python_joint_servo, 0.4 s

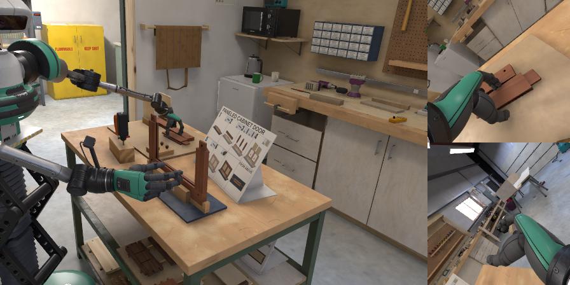R joints 95 55 -125 87 -49 -39 -123, 675 -264 298, 71 71 0, 71 -71 5, 71, tips 15 4 125, 24 90 125, 6 89 125, -10 40 66, -21 39 60. L joints 27 66 -35 59 47 -45 46, 466 666 46, -2 1 -100, -66 -75 1, 60, tips 15 -10 124, 23 -84 125, 6 -84 125, -10 -40 66, -22 -39 60. Torso joints 377. Base. Camera 874 -1052 700, -10 93 -37, 99 13 6
right.servo_j([1.655, 0.952, -2.174, 1.515, -0.850, -0.685, -2.144])
right.gripper.move(0.071)
right.move_thumb(0.015, 0.004, 0.125)
right.move_index(0.024, 0.090, 0.125)
right.move_middle(0.006, 0.089, 0.125)
right.move_ring(-0.010, 0.040, 0.066)
right.move_little(-0.021, 0.039, 0.060)
left.servo_j([0.478, 1.152, -0.610, 1.028, 0.820, -0.790, 0.811])
left.gripper.move(0.060)
left.move_thumb(0.015, -0.010, 0.124)
left.move_index(0.023, -0.084, 0.125)
left.move_middle(0.006, -0.084, 0.125)
left.move_ring(-0.010, -0.040, 0.066)
left.move_little(-0.022, -0.039, 0.060)
torso.move(0.377)
base.move(0.000, 0.000, 0.000)

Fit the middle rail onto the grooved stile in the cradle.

right.servo_j([1.656, 0.952, -2.174, 1.516, -0.849, -0.685, -2.146])
right.move_index(0.024, 0.089, 0.125)
left.servo_j([0.454, 1.167, -0.609, 1.058, 0.820, -0.791, 0.837])
left.move_thumb(0.015, -0.009, 0.124)
left.move_index(0.023, -0.085, 0.125)
left.move_ring(-0.010, -0.040, 0.065)
left.move_little(-0.020, -0.039, 0.060)
